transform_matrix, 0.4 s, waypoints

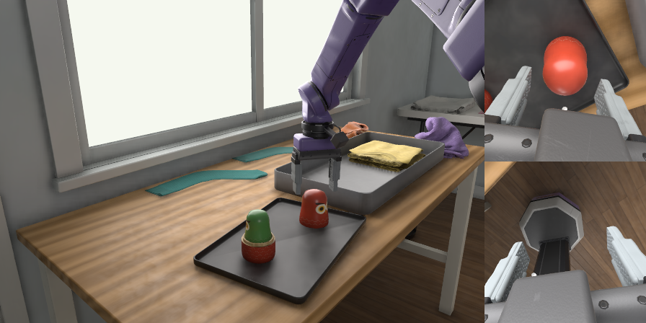R 388 -172 291, 0 0 -100, 0 -100 0, 94. L 555 192 95, 0 0 -100, -17 -98 0, 77. Base. Camera -165 623 418, 90 -32 -30, -34 -94 -2
right matrix: 1.000 0.001 0.001 0.388 0.001 -1.000 0.001 -0.172 0.001 -0.001 -1.000 0.291; gripper: 0.094
left matrix: 0.985 -0.174 0.003 0.555 -0.174 -0.985 0.000 0.192 0.003 -0.001 -1.000 0.095; gripper: 0.077
base: 0.000 0.000 0.000

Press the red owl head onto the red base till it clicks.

left matrix: 0.985 -0.174 0.004 0.555 -0.174 -0.985 0.000 0.192 0.004 -0.001 -1.000 0.058
